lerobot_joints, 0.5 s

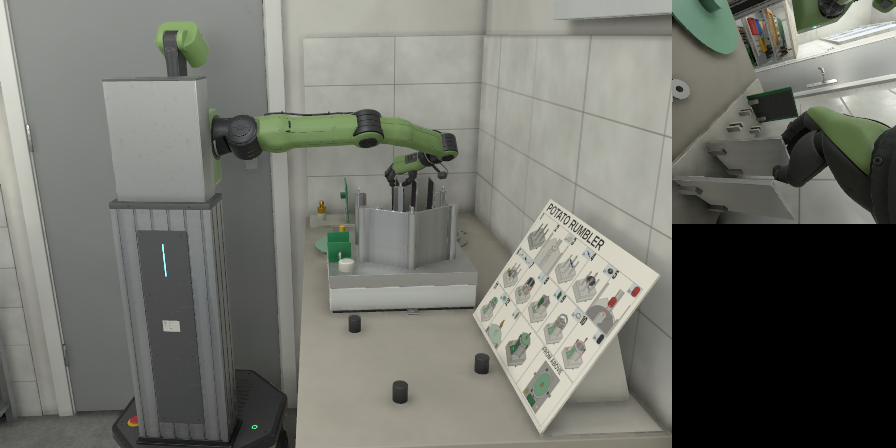R joints -39 98 40 98 12, 369 -599 890, 65 19 -73, -12 98 15, 21, tips 15 29 124, 24 65 125, 7 65 125, -10 40 66. Torso joints 546. Base. Camera -1591 -597 1360, 95 10 -30, 10 -99 -2
{"j1.pos": -39.2, "j2.pos": 97.6, "j3.pos": 40.3, "j4.pos": 98.3, "j5.pos": 12.5, "grip.pos": 22, "thumb_x.pos": 14.7, "thumb_y.pos": 28.8, "thumb_z.pos": 123.8, "index_x.pos": 24.2, "index_y.pos": 64.7, "index_z.pos": 125.2, "middle_x.pos": 6.6, "middle_y.pos": 65.3, "middle_z.pos": 125.1, "ring_x.pos": -9.9, "ring_y.pos": 40.1, "ring_z.pos": 66.1, "t1.pos": 546.2, "forward.pos": 0.0, "left.pos": 0.0, "turn_left.pos": 0.0}

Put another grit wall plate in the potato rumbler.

{"j1.pos": -39.3, "j2.pos": 97.7, "j3.pos": 40.3, "j4.pos": 98.4, "j5.pos": 12.5, "grip.pos": 5, "thumb_x.pos": 14.8, "thumb_y.pos": 36.3, "thumb_z.pos": 124.3, "index_x.pos": 24.1, "index_y.pos": 54.8, "index_z.pos": 125.3, "middle_x.pos": 6.6, "middle_y.pos": 55.0, "middle_z.pos": 125.2, "ring_x.pos": -9.9, "ring_y.pos": 40.1, "ring_z.pos": 65.6, "t1.pos": 546.2, "forward.pos": 0.0, "left.pos": 0.0, "turn_left.pos": 0.0}
